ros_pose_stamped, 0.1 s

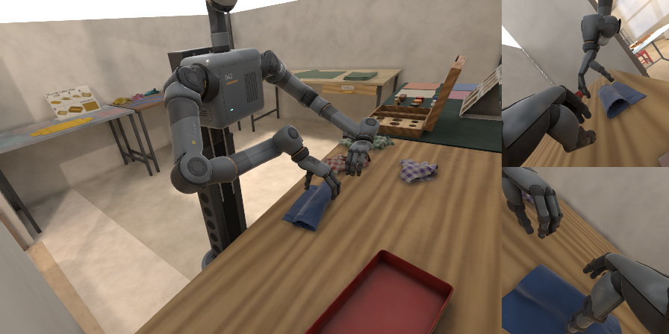R 447 -14 869, 6 2 -100, 99 10 6, 88, tips 17 -6 124, 28 99 125, 6 99 125, -17 99 121. L 493 158 863, 5 -50 -86, -9 86 -50, 23, tips 17 -27 123, 25 -66 125, 6 -66 124, -14 -66 121. Base. Camera 749 -716 1379, -58 66 -47, 78 61 -11
right_pose: {position: {x: 0.4470, y: -0.0140, z: 0.8687}, orientation: {x: 0.671, y: 0.741, z: 0.025, w: 0.017}}
right_gripper: {position: 0.0884}
right_thumb: {thumb_x: 0.0168, thumb_y: -0.0060, thumb_z: 0.1237}
right_index: {index_x: 0.0283, index_y: 0.0988, index_z: 0.1251}
right_middle: {middle_x: 0.0056, middle_y: 0.0990, middle_z: 0.1248}
right_ring: {ring_x: -0.0173, ring_y: 0.0989, ring_z: 0.1207}
left_pose: {position: {x: 0.4934, y: 0.1577, z: 0.8630}, orientation: {x: -0.049, y: 0.964, z: -0.261, w: 0.012}}
left_gripper: {position: 0.0229}
left_thumb: {thumb_x: 0.0170, thumb_y: -0.0269, thumb_z: 0.1233}
left_index: {index_x: 0.0253, index_y: -0.0662, index_z: 0.1247}
left_middle: {middle_x: 0.0056, middle_y: -0.0664, middle_z: 0.1243}
left_ring: {ring_x: -0.0143, ring_y: -0.0664, ring_z: 0.1211}
base: {forward: 0.0000, left: 0.0000, turn_left: 0.000}

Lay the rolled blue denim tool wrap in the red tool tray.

right_pose: {position: {x: 0.4461, y: -0.0132, z: 0.8677}, orientation: {x: 0.671, y: 0.741, z: 0.019, w: 0.014}}
right_gripper: {position: 0.0879}
right_thumb: {thumb_x: 0.0170, thumb_y: -0.0059, thumb_z: 0.1238}
right_index: {index_x: 0.0280, index_y: 0.0988, index_z: 0.1251}
right_middle: {middle_x: 0.0056, middle_y: 0.0992, middle_z: 0.1248}
right_ring: {ring_x: -0.0177, ring_y: 0.0990, ring_z: 0.1205}
left_pose: {position: {x: 0.4934, y: 0.1576, z: 0.8630}, orientation: {x: -0.049, y: 0.964, z: -0.261, w: 0.012}}
left_gripper: {position: 0.0230}
left_thumb: {thumb_x: 0.0172, thumb_y: -0.0272, thumb_z: 0.1234}
left_index: {index_x: 0.0253, index_y: -0.0661, index_z: 0.1248}
left_middle: {middle_x: 0.0056, middle_y: -0.0671, middle_z: 0.1247}
left_ring: {ring_x: -0.0145, ring_y: -0.0665, ring_z: 0.1211}
